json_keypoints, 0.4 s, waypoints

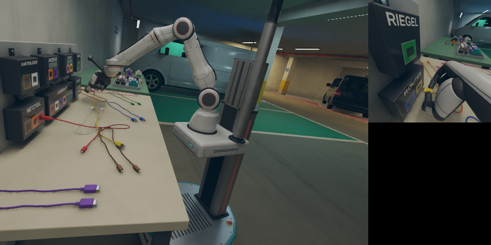R 613 -492 904, 52 -17 -84, -19 -98 8, 1, tips 27 50 154, 26 82 157, 9 64 88, -14 62 79, -32 60 71. Base. Camera 690 812 1210, -50 -81 -31, -86 47 18
{"arm": {"points": [550.7, -472.0, 1005.0, 614.9, -481.4, 903.5, 610.8, -502.5, 905.2], "thumb": [26.7, 50.3, 154.2], "index": [25.9, 82.0, 156.8], "middle": [9.0, 64.1, 88.1], "ring": [-14.5, 61.7, 78.6], "little": [-31.5, 60.1, 71.3]}, "base": [0.0, 0.0, 0.000]}

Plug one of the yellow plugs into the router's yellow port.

{"arm": {"points": [552.1, -473.3, 1006.6, 617.4, -483.6, 905.9, 612.6, -503.0, 906.8], "thumb": [27.6, 58.5, 151.0], "index": [27.2, 73.0, 152.9], "middle": [9.0, 64.1, 87.9], "ring": [-14.8, 61.4, 78.8], "little": [-30.8, 60.2, 71.1]}, "base": [-0.1, 0.1, 0.000]}
